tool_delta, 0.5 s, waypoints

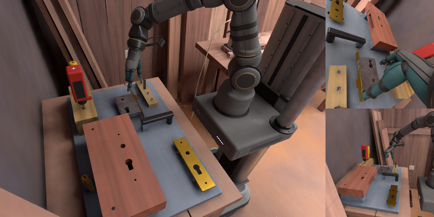R -74 455 608, 1 100 0, -35 0 -94, 54, tips 13 -8 104, 13 82 106, 5 36 62. Base. Camera 1420, 5 69 72, 100 -7 0

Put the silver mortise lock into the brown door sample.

R494520576500499489501t500499500i500504498m500500500 B500500500
